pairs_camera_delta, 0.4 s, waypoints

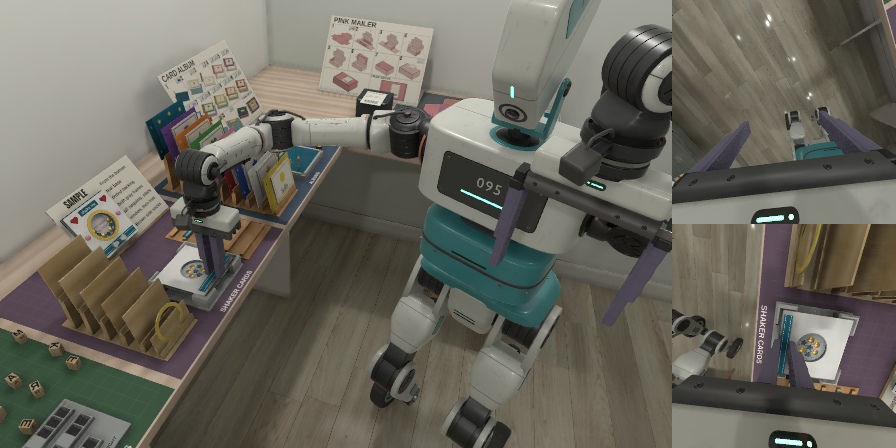R -265 98 994, -4 78 62, -95 -22 22, 15. L 261 70 550, -4 78 62, -76 -43 49, 128. Base. Camera 1603, 4 -78 -62

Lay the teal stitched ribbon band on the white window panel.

R: position x=+0 y=+3 z=+3 rotation rx=+0.1 ry=+0.0 rz=+0.0 grip=+15
